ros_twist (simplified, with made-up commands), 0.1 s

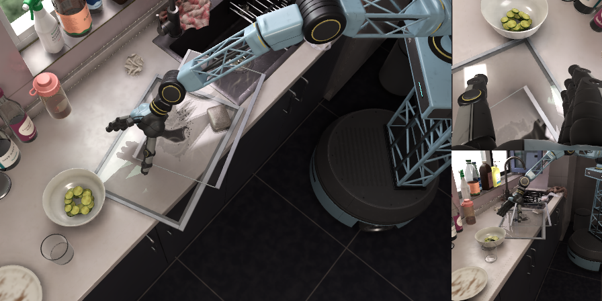R 1088 272 912, 54 34 -77, 57 -82 4, 152, tips 0 -93 176, 30 90 178, 0 90 178, -30 90 178. Camera 825 953 2289, -3 -44 -90, -100 0 3

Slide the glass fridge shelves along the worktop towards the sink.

twist: {linear: {x: 0.080, y: -0.131, z: -0.060}, angular: {x: 0.21, y: 0.04, z: 0.34}}
gripper: {position: 0.152}
thumb: {thumb_x: 0.000, thumb_y: 0.000, thumb_z: 0.000}
index: {index_x: 0.000, index_y: 0.000, index_z: 0.000}
middle: {middle_x: 0.000, middle_y: 0.000, middle_z: 0.000}
ring: {ring_x: 0.000, ring_y: 0.000, ring_z: 0.000}
